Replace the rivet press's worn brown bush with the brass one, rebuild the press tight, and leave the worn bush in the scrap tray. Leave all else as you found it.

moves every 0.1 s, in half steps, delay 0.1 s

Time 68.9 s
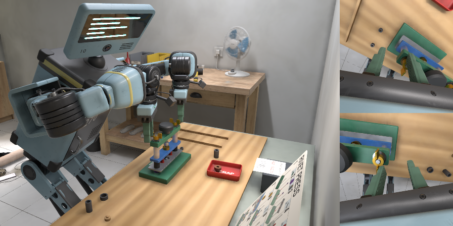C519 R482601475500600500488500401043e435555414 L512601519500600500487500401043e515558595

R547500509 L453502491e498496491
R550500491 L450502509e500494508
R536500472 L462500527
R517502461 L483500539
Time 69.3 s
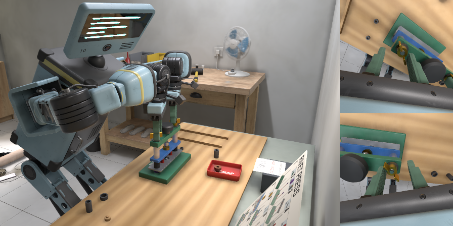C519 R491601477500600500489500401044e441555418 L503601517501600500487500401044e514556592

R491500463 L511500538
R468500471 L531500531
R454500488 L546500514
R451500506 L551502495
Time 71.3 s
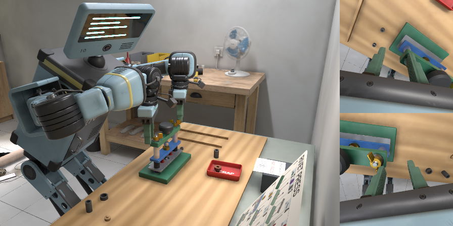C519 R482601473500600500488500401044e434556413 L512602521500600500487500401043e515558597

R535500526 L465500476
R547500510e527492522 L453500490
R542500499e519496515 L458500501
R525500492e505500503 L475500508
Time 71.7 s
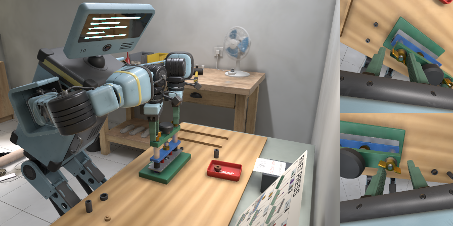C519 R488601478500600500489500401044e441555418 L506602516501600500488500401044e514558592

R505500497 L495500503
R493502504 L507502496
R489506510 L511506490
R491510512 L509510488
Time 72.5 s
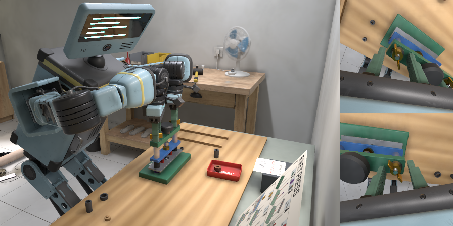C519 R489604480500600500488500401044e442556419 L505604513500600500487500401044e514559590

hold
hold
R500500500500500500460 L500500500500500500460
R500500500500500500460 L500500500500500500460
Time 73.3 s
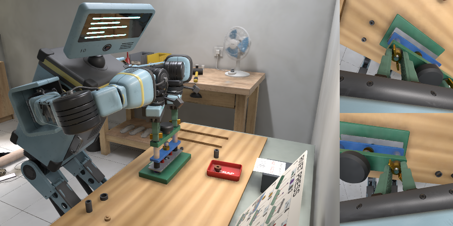C519 R488604481500600500488500401019e442556419 L505604513501600500487500401018e514559589

R501500498500502500500 L500500500500502500500
R501500498500508500500 L500500500500508500500
R501500498500518500500 L500500500500518500500
R501500498500530500500 L500500500500530500500
R501500498500538500500 L500500500500538500500
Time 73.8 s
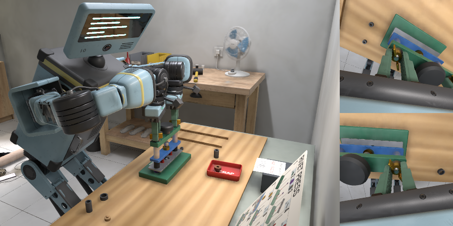C519 R488604481500600500479500402019e442556419 L505604513501600500478500403018e514559589

R500500500500542500500 L500500500500542500500
R500500500500544500500 L500500500500542500500
R500500500500544500500 L500500500500542500500
R500500500500544500500e496486501 L500500500502544501500
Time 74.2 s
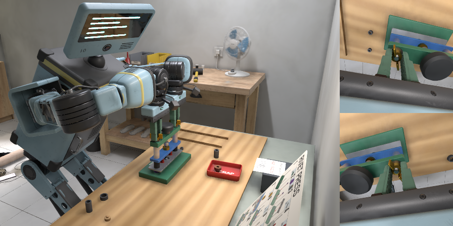C519 R488604481500600500450500414019e442555419 L505604513500600500449500414018e515561589

R500500500500542500500 L500500500502544501500e501496498
R500500500500542500500 L500500500500542500500
R502500501500544500500 L500500500501542498500
R502500501500544500500 L500500500501544498500
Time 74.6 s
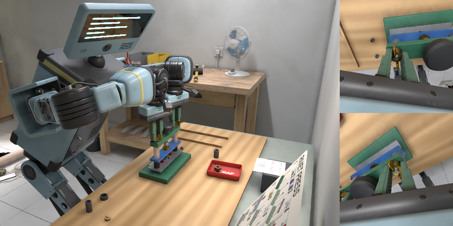C519 R488604481500600500425500434019e441553419 L505604513500600500424500435018e515561589

R502500501501544498500 L500500500500544500500
R502500501501544498500 L500500500502544501500
R502500501500544500500 L500500500502544501500
R502500501500542500500 L500500500500542500500
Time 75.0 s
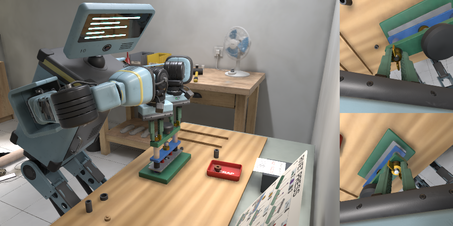C519 R488604480500600500408500461019e441552419 L505604513500600500408500462019e515562589

R501500502501534498500 L500500500500534500500
R502500501501524498500 L501500502500524500500
R502500501502514499500
L502500501501506498500
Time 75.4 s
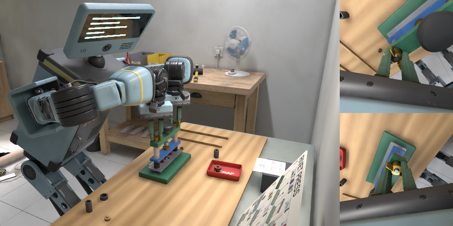C519 R488604481500600500402500480020e441552419 L505604513500600500402500481020e515563589

hold
hold
R502500501500504500530 L502500501501504498530
hold
hold
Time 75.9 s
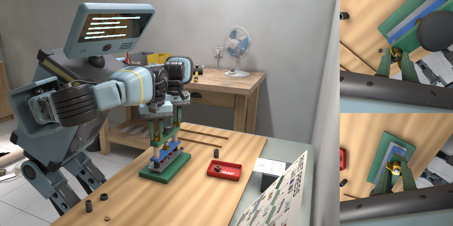C519 R488604481500600500402500481025e441552419 L505604513500600500402500482027e515563589

hold
R498496499 L498496499
R500486500 L498486499
R500474500 L500474500
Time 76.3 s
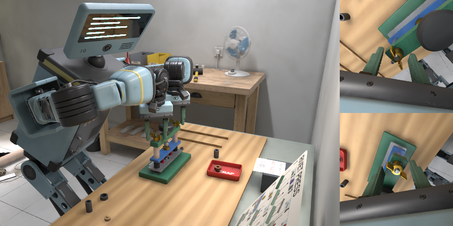C519 R488604481500600500402500482050e441551419 L505604513501600500401501483050e515562589

R500468500e493478502 L500466500
R498464499500494500500 L499464502500494500500
R496462499500482500500 L499462504499482502500
R489462495500468500500 L498462514499468502500e493458517
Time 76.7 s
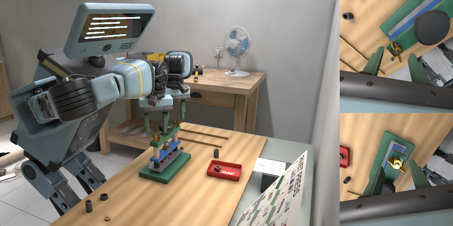C519 R488597480500600500402500480050e440548420 L505597513501600500402501482050e514559588

R468462481500454500500 L498462539500454500500e493446542
R445464467500444500500 L494464562500444500500e496458563
R439470463500442500500 L492470570500442500500
R445476467499448502500 L495476565499448502500
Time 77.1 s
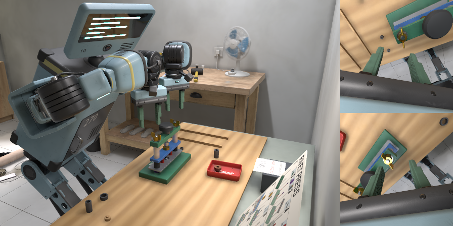C519 R482589476501600500414501450050e434547416 L505589521500600500413500451050e513550597

R461484475499462502500 L498482547499464502500
R477490486499478502500 L499488529500478500500
R489496493500490500500 L499496512
hold
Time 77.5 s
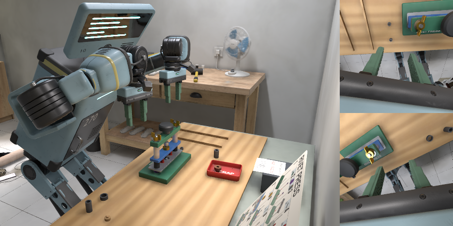C519 R473585471500600500432500426050e426548411 L504585532500600500431500427050e512547607

hold
hold
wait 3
L500500500500498500500
hold
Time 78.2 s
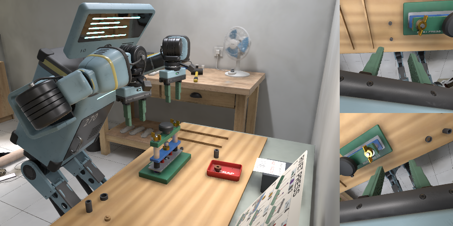C519 R472585471500600500433500426050e426548411 L504585532500600500432500427050e512547607

hold
hold
hold
hold
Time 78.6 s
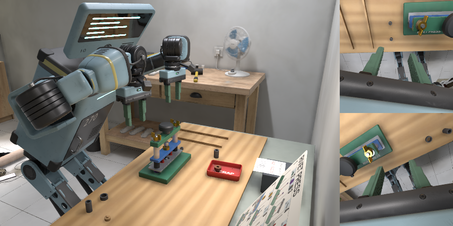C519 R472585471500600500433500426050e426548411 L504585532500600500432500426050e512547607

hold
hold
hold
hold
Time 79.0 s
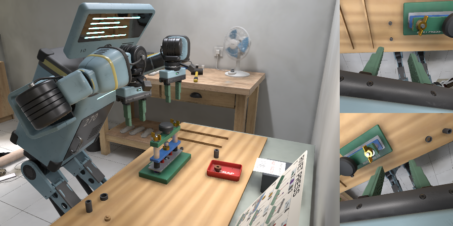C519 R472585471500600500433500426050e426548411 L504585532500600500432500426050e512547607

done
